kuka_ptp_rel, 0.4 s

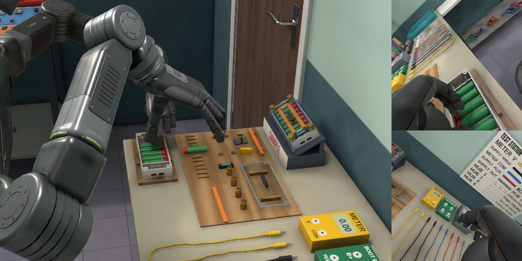R joints 126 56 -76 114 -91 99 -123, 434 -228 358, 0 0 -100, 100 0 0, 96, tips 15 -12 123, 21 106 124, 4 106 125, -13 107 122, -28 104 102. L joints 100 65 -108 98 133 -58 -77, 438 245 53, 0 -11 -99, 2 99 -11, 22, tips 15 -28 125, 23 -65 125, 6 -65 125, -10 -41 66, -22 -39 59. Torso joints 217. Base. Camera 300 -1028 856, 16 84 -52, 98 -19 0

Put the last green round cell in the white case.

R: PTP_REL {A1 0.06, A2 -0.04, A3 0.03, A4 0.00, A5 0.03, A6 0.06, A7 0.04}
L: PTP_REL {A1 -0.26, A2 -15.77, A3 0.06, A4 -21.53, A5 0.88, A6 -5.58, A7 -1.57}
L: GRIP(22.1)
L: SET_thumb({thumb_x 0.0, thumb_y -0.9, thumb_z -0.1})
